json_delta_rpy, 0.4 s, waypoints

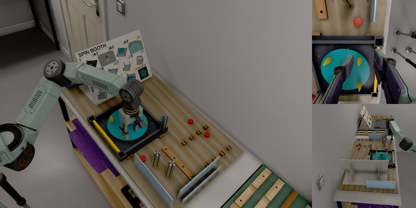R 646 -185 176, -1 1 -100, -100 0 1, 41. Base. Camera 280 -664 1023, 49 46 -74, 76 -65 9

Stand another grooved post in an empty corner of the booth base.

{"arm": {"position": {"x": 36.9, "y": -143.5, "z": 0.0}, "rotation": {"roll": -0.5, "pitch": -0.7, "yaw": 6.2}}}
